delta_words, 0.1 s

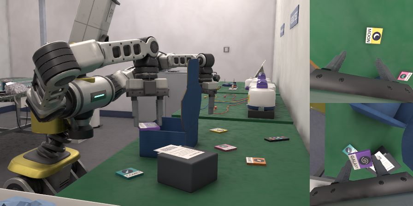R -19 192 927, 4 99 -16, 96 1 26, 55. L 208 237 1407, -1 100 0, 50 0 -86, 82. Base. Camera 332, 0 15 99, 100 0 0

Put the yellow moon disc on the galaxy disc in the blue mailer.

R right 13 down 2 away 49 cw 9 close 4 L right 46 down 25 near 1 ccw 6 B500500500
